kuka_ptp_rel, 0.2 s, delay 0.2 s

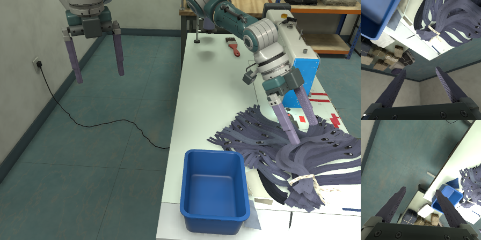R joints 77 8 -79 97 78 -100 86, 295 9 1109, 0 0 -100, 0 100 0, 80. L joints 41 30 -19 52 18 -52 27, 527 407 1009, 58 28 -77, -43 90 0, 80. Torso joints 733. Camera 881 -23 1426, -73 28 -63, 36 93 0

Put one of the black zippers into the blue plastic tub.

R: PTP_REL {A1 0.21, A2 -0.07, A3 0.39, A4 -0.01, A5 0.24, A6 -0.41, A7 0.01}
L: PTP_REL {A1 0.03, A2 0.21, A3 0.02, A4 0.68, A5 0.10, A6 -0.65, A7 0.06}
SET_torso({t1 -13.2})
